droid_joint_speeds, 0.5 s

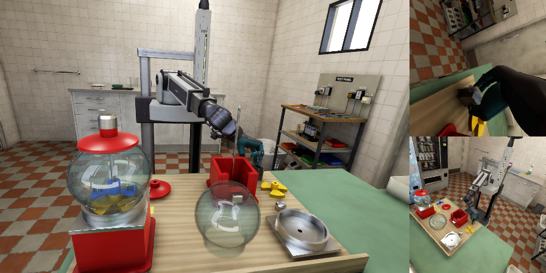R joints -17 80 64 48 -67 -122, 579 304 60, 40 25 -88, -43 90 6, 33, tips 15 24 122, 24 71 123, 6 72 123, -9 31 78, -18 32 70. Torso joints 654. Base. Camera 1234 -17 401, -93 17 -32, 16 98 6

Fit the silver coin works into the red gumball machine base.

[0.00, 0.00, 0.000, 0.00, 0.00, 0.00, 0.77, 0.000, 0.012, 0.000, 0.000, -0.009, 0.000, 0.000, 0.001, 0.000, 0.000, 0.000, 0.000, 0.000, 0.000, 0.000, 0.000, 0.000, 0.000, 0.000]
